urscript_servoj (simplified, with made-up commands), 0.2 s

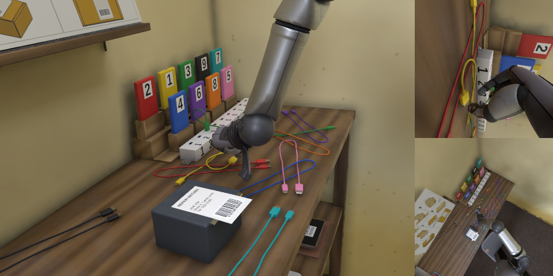R joints 100 13 14 88 29 57 -74, 583 -250 32, 23 -67 -71, 97 17 15, 11, tips 13 23 105, 13 56 105, 5 37 62, -8 34 55. Torso joints 826. Base. Camera 74 424 419, 60 -70 -38, -78 -63 -8
servoj([1.7515, 0.2337, 0.2433, 1.5351, 0.5041, 0.9895, -1.2959])
rq_move(221)
set_thumb([0.013, 0.023, 0.105])
set_index([0.013, 0.056, 0.105])
set_middle([0.005, 0.037, 0.062])
set_ring([-0.008, 0.034, 0.055])
set_torso([0.826])
set_base([0.000, 0.000, 0.0000])

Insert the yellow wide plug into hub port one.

servoj([1.7414, 0.2324, 0.2437, 1.5256, 0.5022, 0.9886, -1.2937])
rq_move(222)
set_thumb([0.013, 0.023, 0.104])
set_base([0.000, 0.000, -0.0006])
